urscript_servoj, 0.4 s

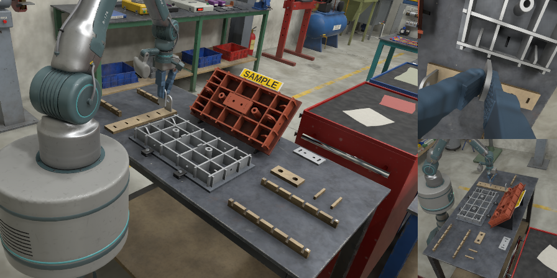R joints -7 30 109 0 41 -69, 545 62 145, 1 0 -100, -97 25 -1, 6. Torso joints 255. Base. Camera -545 -656 692, 80 36 -49, 47 -88 12
servoj([-0.1198, 0.5197, 1.8990, -0.0013, 0.7137, -1.1975])
rq_move(239)
set_torso([0.255])
set_base([0.000, 0.000, 0.0000])

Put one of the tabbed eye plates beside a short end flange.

servoj([-0.0458, 0.5018, 2.0766, -0.0088, 0.5627, -1.2646])
rq_move(255)
set_base([0.000, 0.000, 0.0001])
